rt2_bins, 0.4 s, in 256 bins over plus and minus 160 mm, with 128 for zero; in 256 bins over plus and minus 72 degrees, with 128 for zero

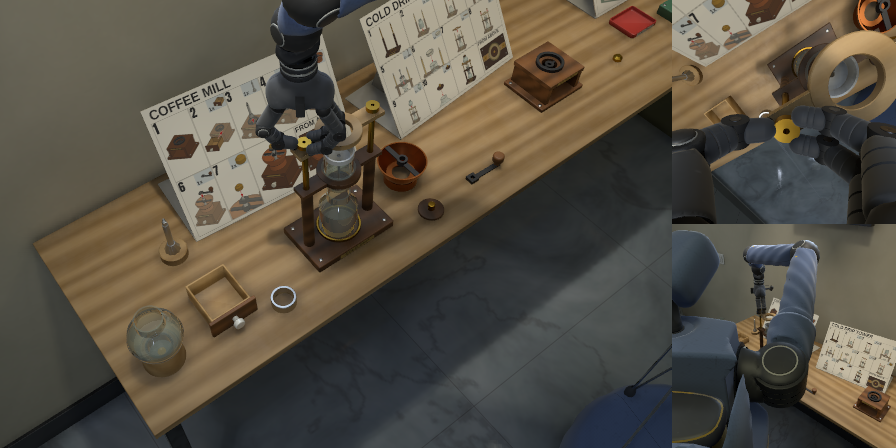R 973 -68 1096, 0 0 -100, -96 -27 0, 13, tips 0 -19 158, 15 16 160, -15 16 160. Base. Camera 706 773 2059, 14 -58 -81, -97 -24 0

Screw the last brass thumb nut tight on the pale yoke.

0 127 127 129 128 128 50 255 128 128 128 128 128 128 128 128 128 128 128 128
